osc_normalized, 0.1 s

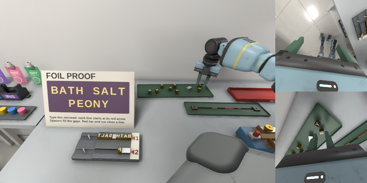R 420 -700 856, 1 1 -100, -98 -22 -2, 26. L 381 209 1106, -1 0 -100, 0 -100 0, 110. Base. Head -40 38. Camera 203 -56 1253, 60 -51 -61, -64 -76 0

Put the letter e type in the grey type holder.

[-0.001, -0.003, -0.002, 0.000, 0.000, 0.000, 0.53, 0.000, 0.000, 0.000, 0.000, 0.000, 0.000, -1.00, 0.000, 0.000, 0.000, 0.000, 0.000]
